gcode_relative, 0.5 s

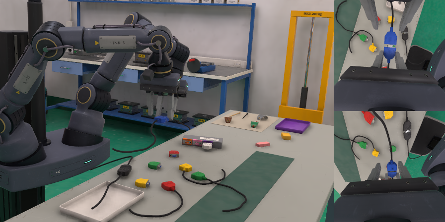R 532 25 192, -6 15 -99, -94 -34 1, 50. L 501 92 163, 16 -45 -88, -95 -33 0, 33. Camera 1237 -935 480, -56 79 -23, 81 59 4

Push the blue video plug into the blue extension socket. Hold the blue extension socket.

T1 G91 G1 X43.4 Y-37.5 Z-10.0 A-0.4 B-0.1 C13.9 S49.9
T2 G91 G1 X-50.7 Y5.6 Z-69.8 A7.6 B2.3 C-9.6 S0.0
